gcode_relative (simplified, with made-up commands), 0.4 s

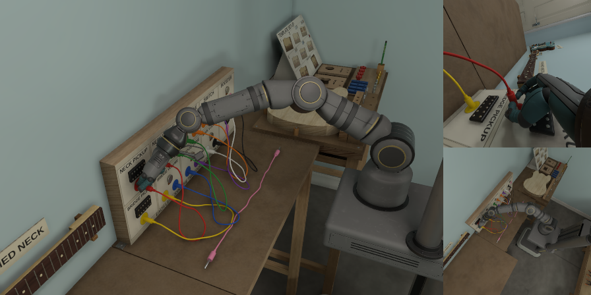R 631 321 161, 50 9 -86, -3 100 9, 4, tips 17 26 91, 16 47 92, 6 38 52. Base. Camera 89 961 797, 37 -76 -53, -90 -43 -2

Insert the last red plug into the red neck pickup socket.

G91 G1 X-30.3 Y0.9 Z-0.2 A0.2 B-10.4 C-6.3 S8.4
M100 (thumb) -0.3 -19.5 8.9
M100 (index) -3.4 17.3 9.0
